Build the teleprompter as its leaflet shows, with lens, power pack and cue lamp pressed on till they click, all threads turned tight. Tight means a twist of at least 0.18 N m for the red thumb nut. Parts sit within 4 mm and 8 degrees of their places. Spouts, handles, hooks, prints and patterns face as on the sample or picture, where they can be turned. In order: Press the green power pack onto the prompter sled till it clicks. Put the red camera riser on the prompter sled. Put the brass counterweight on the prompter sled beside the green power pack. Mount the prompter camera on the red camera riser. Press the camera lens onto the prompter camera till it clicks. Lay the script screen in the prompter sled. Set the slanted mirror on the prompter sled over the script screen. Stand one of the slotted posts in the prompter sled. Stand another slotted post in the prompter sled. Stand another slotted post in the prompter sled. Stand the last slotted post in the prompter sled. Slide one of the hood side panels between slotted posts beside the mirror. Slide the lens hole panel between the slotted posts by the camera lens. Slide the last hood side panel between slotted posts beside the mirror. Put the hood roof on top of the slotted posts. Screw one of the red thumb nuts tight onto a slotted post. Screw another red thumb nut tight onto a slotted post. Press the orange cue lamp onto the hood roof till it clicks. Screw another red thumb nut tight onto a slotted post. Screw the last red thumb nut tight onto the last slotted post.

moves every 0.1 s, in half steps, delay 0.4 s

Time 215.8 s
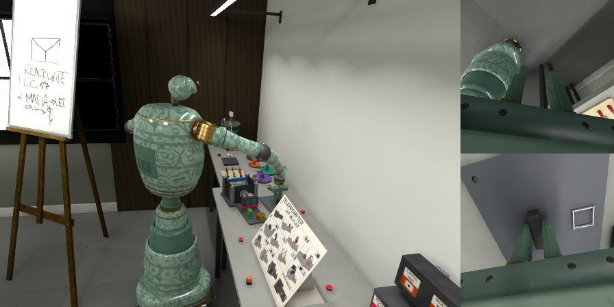C521 R584735654500600499405499469016e548636610 L407690749499600500577500564032e338642730

R489396502500508500500e519432461
R485390501500510502500e514432462
R481388502500512502500e509436461
R479392502500514502500e505444466
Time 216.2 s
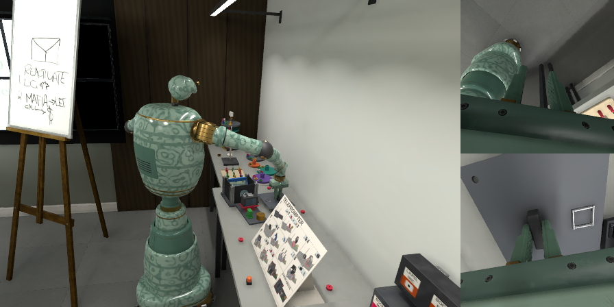C521 R584725654500600499404500471016e552627604 L407690749499600500577500564032e338642730

R469410503500522502500
R458434505500532502500
R451462508500538500500
R449484507500538500500
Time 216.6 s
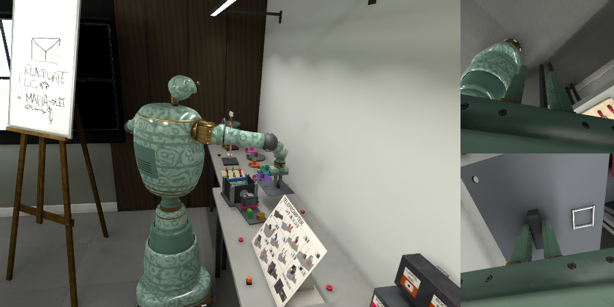C521 R581705655500600499403500477016e554616597 L407690749499600500577500564032e338642730

R447496507500538502500
R447498507500538502500
R447496507500538500500
R447498507500538500500
